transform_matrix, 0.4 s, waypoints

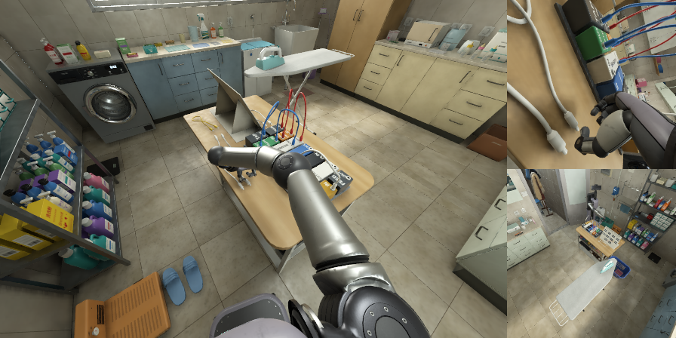R 573 -149 796, -25 -12 -96, 31 -95 3, 14, tips 14 20 91, 14 58 92, 6 37 62, -8 34 55. Base. Head -18 48. Camera 127 -26 1375, 64 -21 -74, -31 -95 0
matrix: 0.916 0.312 -0.252 0.573 0.291 -0.950 -0.118 -0.149 -0.276 0.035 -0.960 0.796; gripper: 0.014; thumb: 0.014 0.020 0.091; index: 0.014 0.058 0.092; middle: 0.006 0.037 0.062; ring: -0.008 0.034 0.055
base: 0.000 0.000 0.000
head: -0.314 0.836

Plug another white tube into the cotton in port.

matrix: 0.917 0.312 -0.250 0.581 0.291 -0.949 -0.119 -0.147 -0.275 0.037 -0.961 0.779; gripper: 0.015; thumb: 0.015 0.021 0.091
head: -0.316 0.836
